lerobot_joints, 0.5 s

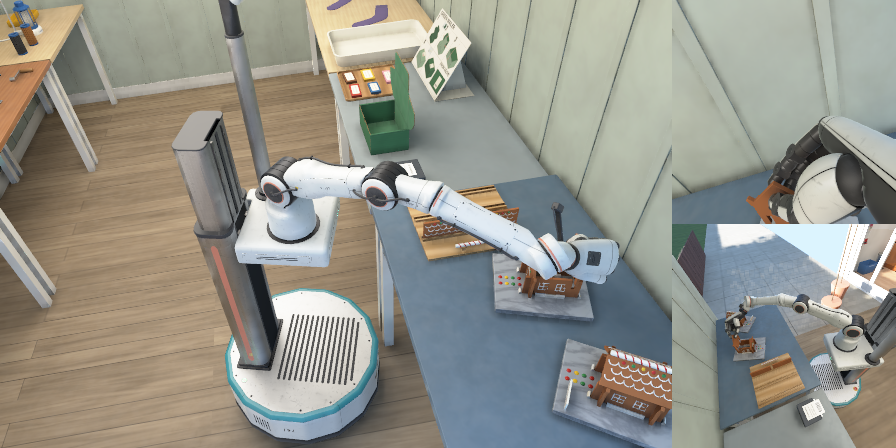R joints 25 66 37 40 73 -43, 893 -125 193, 8 77 -64, 99 -12 -3, 2, tips 21 52 176, 34 75 178, 9 77 177, -14 60 80, -31 59 72. Torso joints 541. Base. Camera 441 -1157 1218, -15 72 -68, 99 13 -8
{"j1.pos": 25.1, "j2.pos": 65.6, "j3.pos": 36.9, "j4.pos": 40.1, "j5.pos": 72.6, "j6.pos": -42.7, "grip.pos": 2, "thumb_x.pos": 21.1, "thumb_y.pos": 52.0, "thumb_z.pos": 176.1, "index_x.pos": 33.9, "index_y.pos": 74.8, "index_z.pos": 178.0, "middle_x.pos": 8.8, "middle_y.pos": 76.7, "middle_z.pos": 177.3, "ring_x.pos": -14.0, "ring_y.pos": 60.2, "ring_z.pos": 79.9, "little_x.pos": -31.1, "little_y.pos": 59.2, "little_z.pos": 72.4, "t1.pos": 541.3, "forward.pos": 0.0, "left.pos": 0.0, "turn_left.pos": 0.0}

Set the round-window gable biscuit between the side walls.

{"j1.pos": 25.1, "j2.pos": 66.5, "j3.pos": 37.1, "j4.pos": 40.8, "j5.pos": 72.0, "j6.pos": -43.5, "grip.pos": 0, "thumb_x.pos": 23.1, "thumb_y.pos": 60.0, "thumb_z.pos": 174.1, "index_x.pos": 32.8, "index_y.pos": 70.7, "index_z.pos": 176.2, "middle_x.pos": 8.4, "middle_y.pos": 73.2, "middle_z.pos": 175.8, "ring_x.pos": -15.0, "ring_y.pos": 61.2, "ring_z.pos": 78.9, "little_x.pos": -30.4, "little_y.pos": 58.7, "little_z.pos": 72.1, "t1.pos": 541.3, "forward.pos": 0.1, "left.pos": 0.0, "turn_left.pos": 0.0}
